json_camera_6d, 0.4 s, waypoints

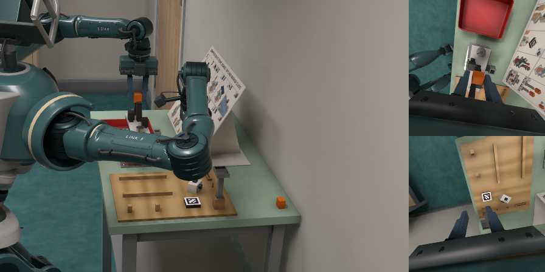R -35 37 1706, -6 91 42, -21 -42 88, 40. L -206 -124 2015, -8 92 38, 97 -1 23, 32. Base. Camera 930, 7 -91 -41
{"right": {"position": [-0.035, 0.037, 1.706], "rotation": [-0.975, 0.033, -0.221, -0.213, -0.422, 0.881], "gripper": 0.040}, "left": {"position": [-0.206, -0.124, 2.015], "rotation": [-0.212, -0.390, 0.896, 0.974, -0.006, 0.228], "gripper": 0.032}, "base": [0.000, 0.000, 0.000]}

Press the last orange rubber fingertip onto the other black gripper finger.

{"right": {"position": [0.026, 0.054, 1.733], "rotation": [-0.975, 0.085, -0.205, -0.222, -0.424, 0.878], "gripper": 0.040}, "left": {"position": [-0.235, -0.160, 2.013], "rotation": [-0.212, -0.390, 0.896, 0.974, -0.006, 0.228], "gripper": 0.032}, "base": [0.000, 0.000, 0.000]}
